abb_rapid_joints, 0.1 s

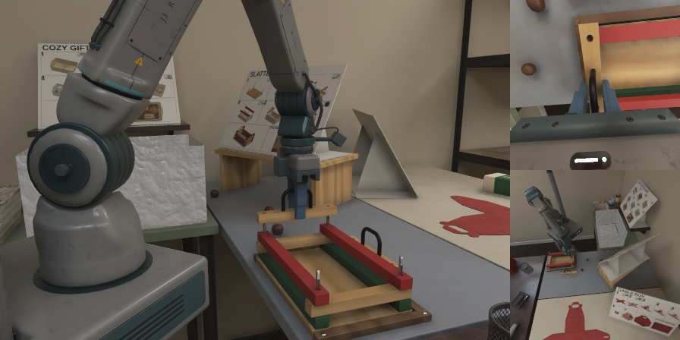R joints 63 26 42 126 -28 38 -136, 411 -177 106, 0 0 -100, -70 -72 0, 21. Torso joints 605. Base. Camera -311 -479 350, 86 47 -20, 48 -88 -2
MoveAbsJ [62.7,25.8,42.2,125.9,-28.4,37.9,-136.2], vmax, fine, tool0;
g_MoveTo 21.0;
Set_torso [604.9];
Set_base [0.0,0.0,0.0];

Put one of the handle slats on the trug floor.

MoveAbsJ [64.3,25.4,42.5,127.8,-28.5,33.9,-137.0], vmax, fine, tool0;
g_MoveTo 0.2;
